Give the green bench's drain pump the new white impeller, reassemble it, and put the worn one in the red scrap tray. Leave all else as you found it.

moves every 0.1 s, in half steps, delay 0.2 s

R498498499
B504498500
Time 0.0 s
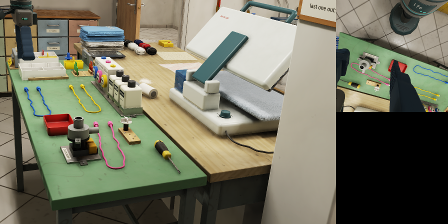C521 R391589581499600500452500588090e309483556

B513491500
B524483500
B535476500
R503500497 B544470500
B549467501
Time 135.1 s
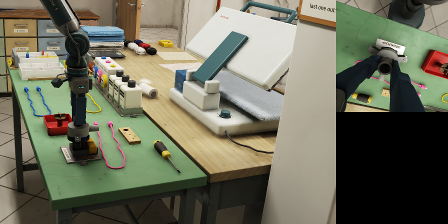C521 R437635569500600500458500591031e382493556

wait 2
R498500499
R498502499
R497504501
R497504501
hold
R498500499
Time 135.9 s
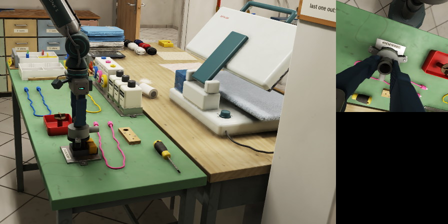C521 R437636569500600500458500591031e383494556

R498500499
hold
hold
R498500499501500498514
hold
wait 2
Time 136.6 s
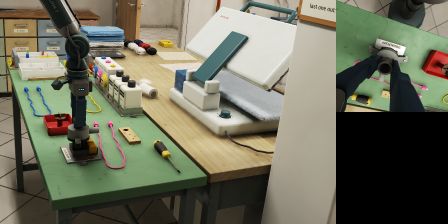C521 R437637569500600501458499591040e384494556

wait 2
R495492503
R496484505500500500509
R499462504500502500500
R509444503500506500500
R538452507500524500500
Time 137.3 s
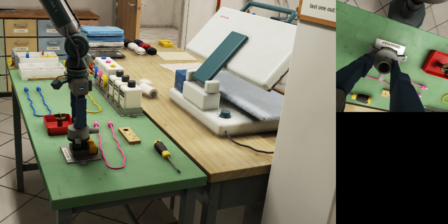C521 R437635570500600501458499591045e381492556

R571474514500542500500
R603494520499558502500
R617502523500566500500
R619506523500570500500
R619508523501570498500
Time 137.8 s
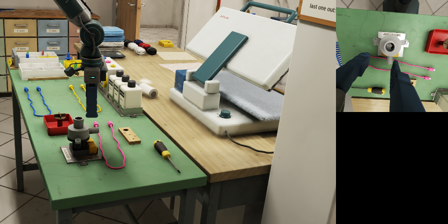C521 R455627573499600500492500600054e390498557

R619512523501570498500
R619516523501570498500
R619522523501570498500
R617530523499570496500
R611542523499570496500
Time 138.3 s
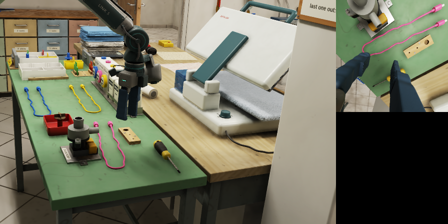C521 R487631580498600500554501584054e411518562

R598552523501566496500
R564554516501552496500
R529546508501534498500
R508522503501516498500
R499506502
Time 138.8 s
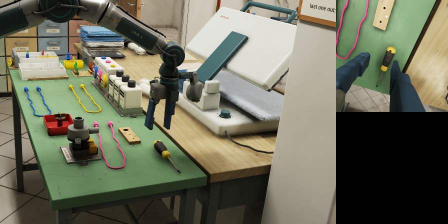C521 R511644585499600500591501542054e425543565

hold
R497498501499500497500
hold
hold
hold
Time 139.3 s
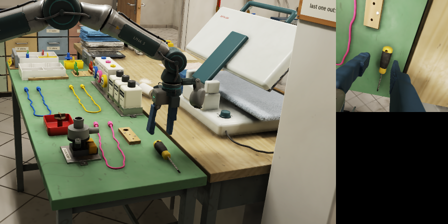C521 R512646585500600500592500538054e426544565

R496508501
R496522501
R496542499500498500500
R496554499500496500500
R494552498
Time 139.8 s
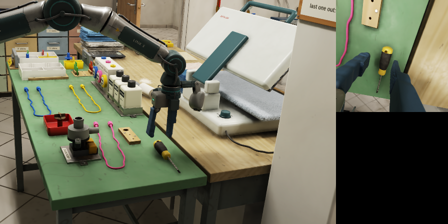C521 R512651585500600500592500539054e427547565

R494540500
R494524500
R494512500
R494504498
hold
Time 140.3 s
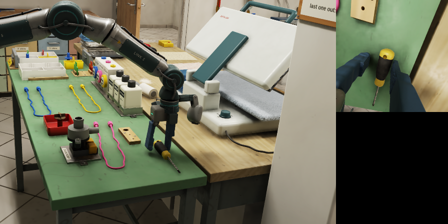C521 R511662584500600500592500540054e428552565

hold
R497496501500500500460
R497496501500500500460
R497496501500500500460
hold
R496498501501500498460
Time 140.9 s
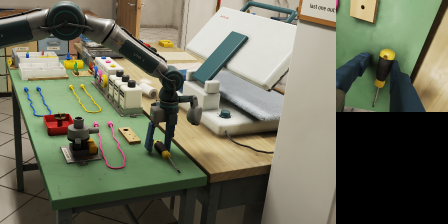C521 R511662584500600500592500540040e428552565

hold
hold
hold
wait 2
R496480501497496501500
R496464499496490501500
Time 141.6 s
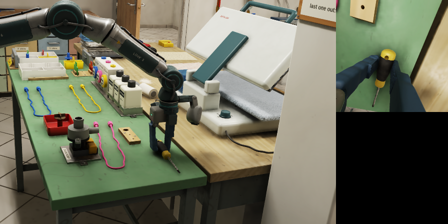C521 R511662584501600500592499540032e428551565

R496448499489470502500
R491446495479450506500
R487444494470436509500
R482440490464430513500
R475438487462428519500
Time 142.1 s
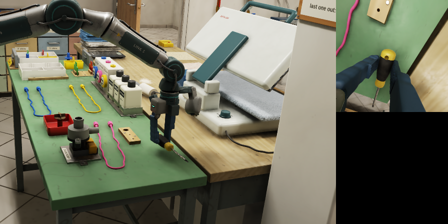C521 R510652583499599489577508563032e426547569

R469440485463430523500
R462444483461434529500
R457448483457436532500
R453452482456438538500
R450454481454440543500
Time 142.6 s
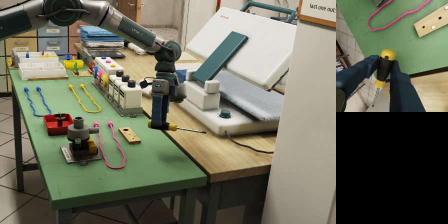C521 R503637579497589455520544587032e421542578

R448458480452444547500
R445462481451448551500
R443464481449452557500
R443468481446456560500
R441472480443460563500
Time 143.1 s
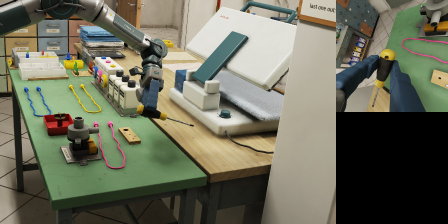C521 R490627574499561421454570555032e416540588

R441474480441462567500
R441476480439468568500
R443480483436472569500
R449488487440478566500
R457498490447482556500
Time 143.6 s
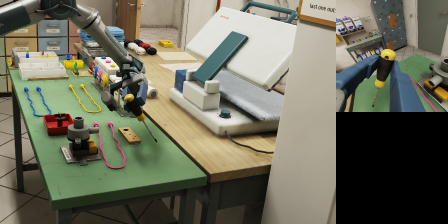C521 R476620569509514401408539497032e413544596

R473508493465490535500
R487516496484496516500
R496514499500500506500
R497508503509500503500
R495508515528500505500
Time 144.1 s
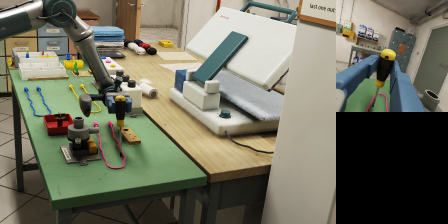C521 R468622567521485403402500479032e413550600

R492512529545500509500
R491520539557500511500
R491524539563500513500
R492528537567500514500
R491528533567500514500
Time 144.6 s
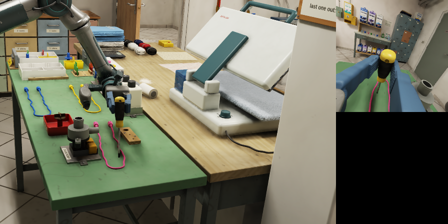C521 R467624574521519404402500479032e405535599

R495522521567500514500
R497514509569500515500
R497508503568500512500
R495506503561500512500
R497504503547500510500
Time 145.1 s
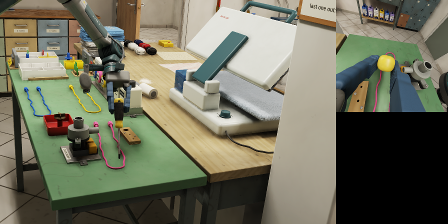C521 R465629581515571431402500479031e398515586

R499500502532500506500
R498484499517496506500
R496462499510490508500
R491432490509472516500
R481410481513454525500
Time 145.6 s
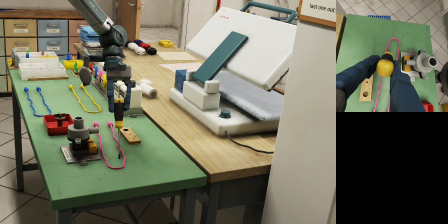C521 R465628582510589456403499477031e394506576

R467402461518440529500
R454406444519432530500
R440422427522428529500
R433440416521428526500
R429460410522426522500
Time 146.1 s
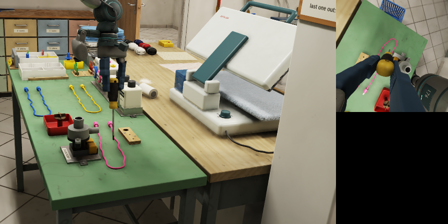C521 R458605573506596474428486432031e376490559

R430472413521430518500
R443484430517444512500
R459492452512462508500
R478496478505480504500
hold
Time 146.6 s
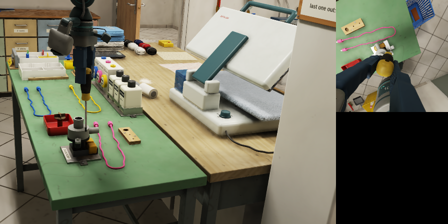C521 R442597552499600496480496402031e360484547

hold
R497498501
hold
R496504501
R496512501
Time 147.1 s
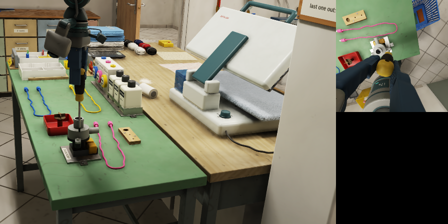C521 R440597550498600497485497401031e359483546

R496520501499500502500
R496524501
R496522501
R496514501
R496508501
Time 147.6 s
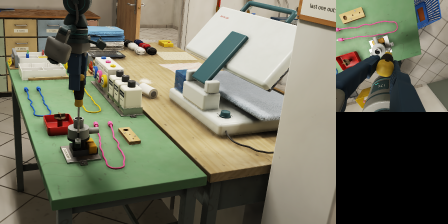C521 R440603550497600497485496401031e362484547

R497506501500508500500
R494506504500546500500
R493506508500588500500
R492506510500608500500
R494506511503612499500
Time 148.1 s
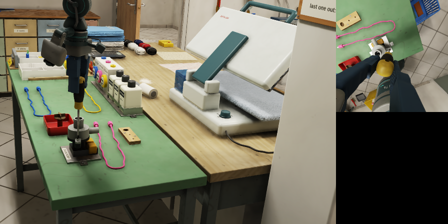C521 R439604551496600498454496411031e363484547

R497506509503614499500
R499506510503614499500
R501506511500614500500
R503506510500614500500
R504506508503612499500
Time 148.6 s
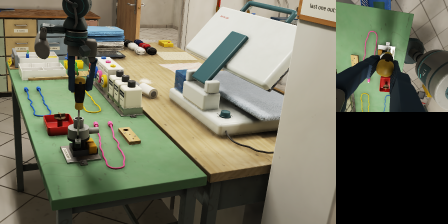C521 R439604554496600502400496494031e363485547

R507506504503612499500
R507506504501614498500
R508506503501614498500
R508506501501614498500
R508506496501614498500
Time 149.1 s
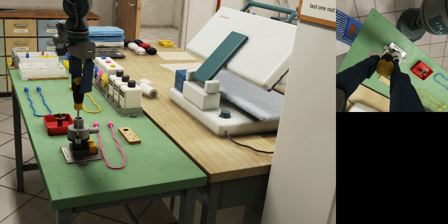C521 R441604555500600504444496583031e363485547

R508506494501612498500
R505506491501612498500
R503506491501614498500
R503506491501614498500
R501506490500614500500
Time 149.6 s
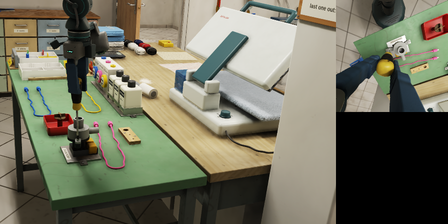C521 R444604554503600503544496590031e363485547

R499506489500612500500
R495506490500612500500
R493506489499614497500
R491506490498614499500
R490506492500606500500
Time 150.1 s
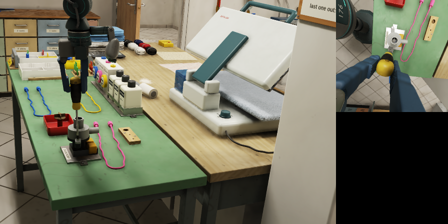C521 R444604551504600499600496508031e363485547

R491506495500568500500
hold
hold
hold
R496496499
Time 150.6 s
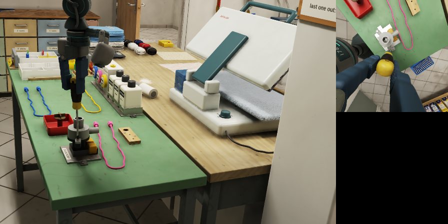C521 R443604550503600497591496459031e363484547

R498486499500492500500
R501486504498452499500
R502492507498406499500
R501496511500384500500
R501496511500382500500
R499496510500382500500
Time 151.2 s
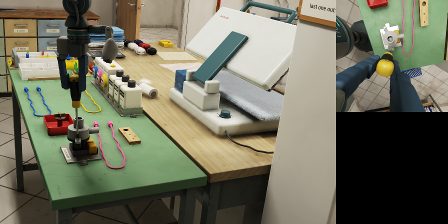C521 R444602551504600498599496515031e362484547

R496498511500380500500
R494498511500380500500
R492498510500380500500
R490496509500380500500
R487496506500380500500
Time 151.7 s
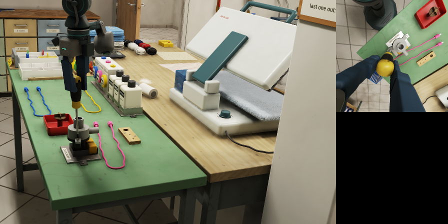C521 R443602554504600503531496595031e362484547

R486498504499380502500
R485498501499380502500
R487498500500380500500
R486496497500380500500
R487498496498380499500
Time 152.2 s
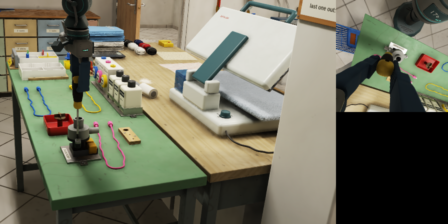C521 R441602555499600505428496570031e362484546

R489498494498380499500
R492498491497380501500
R493496489497380501500
R495498490500380500500
R498498489500380500500
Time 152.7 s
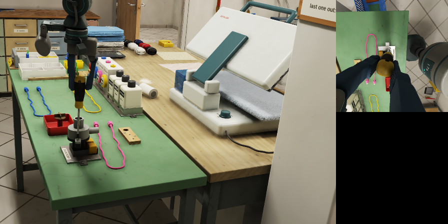C521 R439602553495600501406496467031e362484547

R501498490498380499500
R503498491498388499500
R502504494499428497500
R498512499501482498500
R494510504500546500500
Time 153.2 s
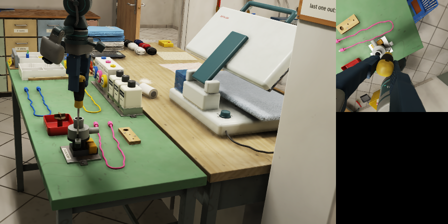C521 R440603550497600497474496403031e363484547

R493504508500594500500
R492504510500616500500
R494504511500622500500
R498504512500622500500
R501504511500622500500
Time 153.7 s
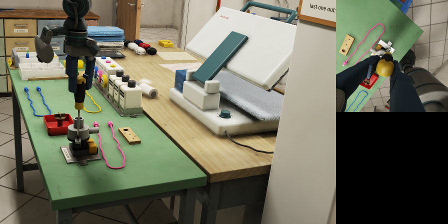C521 R439604552496600500414496449031e363484547

R503504510503622499500
R504504508503622499500
R506504506501624498500
R507504504501624498500
R508504501501622498500
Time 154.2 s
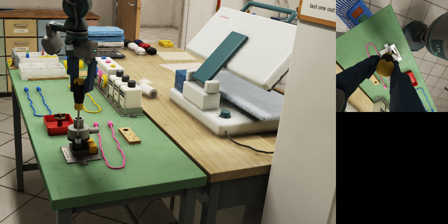C521 R440604555498600504416496554031e363485547

R509504499501622498500
R508504496501622498500
R508504494501622498500
R505504491501622498500
R505504491501622498500
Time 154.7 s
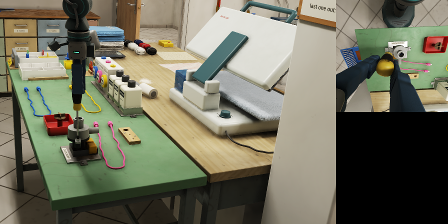C521 R443604555502600503512496599031e363485547

R501504490501622498500
R499504489500622500500
R498504489500622500500
R494504487500622500500
R491504489499624497500
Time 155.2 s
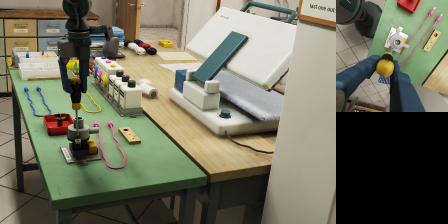C521 R444604552504600500594497533031e363485547

R490504492498616499500
R493504496498572499500
R494504498498528499500
R496504499
hold
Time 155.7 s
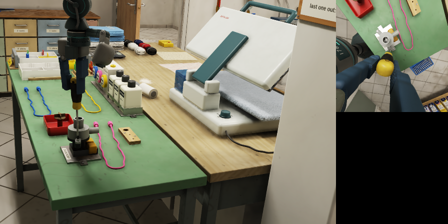C521 R443604550503600497591496459031e363485547

R498502499
R496494499
R496486499500492500500
R499486502500450500500
R502492507500406500500
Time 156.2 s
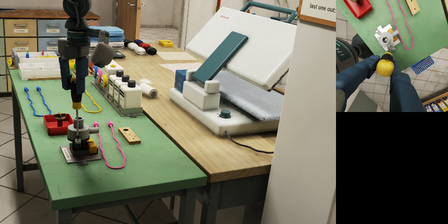C521 R443603550503600497592496460031e362484547

R503496510500384500500
R502496511500380500500
R498498512500380500500
R496498511500382500500
R494496511500382500500
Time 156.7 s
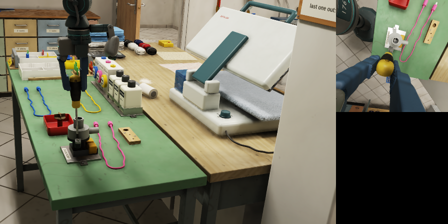C521 R444602552504600500583497556031e362484547

R492496510500380500500
R489498509500378500500
R487498506502380501500
R486498504500380500500
R487498500500380500500
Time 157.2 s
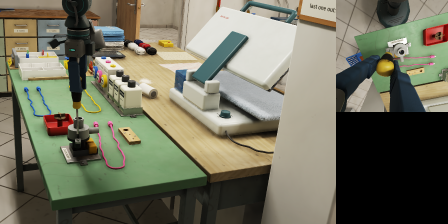C521 R442602555502600504487496599031e362484546

R485498499499380502500
R486496497497380501500
R489496496498380499500
R490498492500380500500
R491498490500380500500
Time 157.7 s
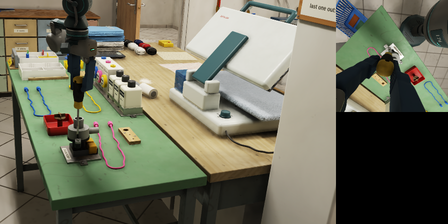C521 R440602554497600503405496532031e362484547

R493498489498380499500
R497496490498380499500
R499498491498380499500
R501498490498380499500
R501498490498388499500
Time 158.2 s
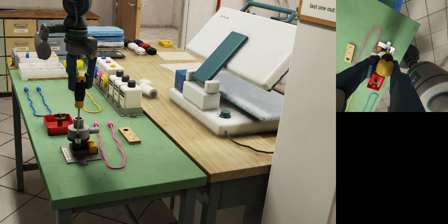C521 R439603552496600499429496429031e362484547

R500504494500428500500
R498512499501482498500
R496510505501546498500
R491506508500594500500
R494504511500616500500
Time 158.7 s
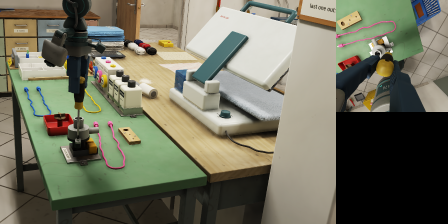C521 R439604551497600498462497407031e363484547

R496504511502622501500
R498504512502622501500
R499504510502622501500
R501504509503622499500
R504504508503622499500
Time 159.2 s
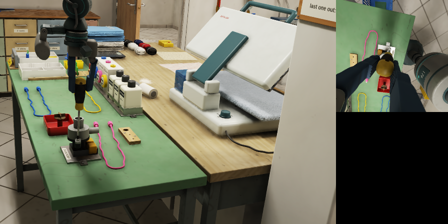C521 R439604553496600501401496491031e363485547

R506504508503622499500
R508504507500622500500
R509504503501622498500
R509504499503622499500
R508502496503622497500
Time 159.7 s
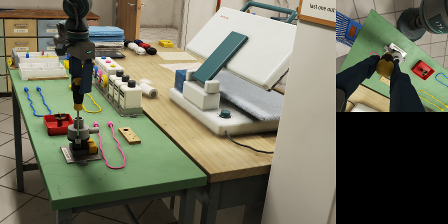C521 R441604555499600503448497585031e364485547

R508504494501622498500
R506504494501622498500
R505504491501622498500
R501504490501622498500
R499504489499622497500
